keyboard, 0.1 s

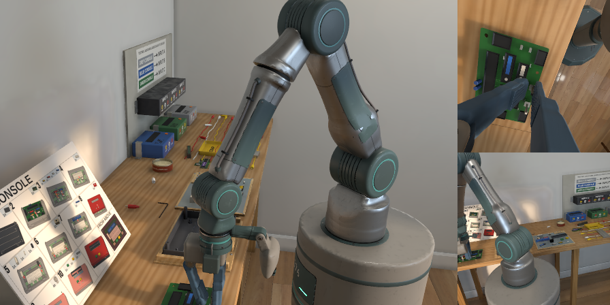R -10 630 792, 0 100 0, 99 0 -15, 12. Base. Camera 660, 1 35 94, 100 -4 0

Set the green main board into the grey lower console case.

> x12
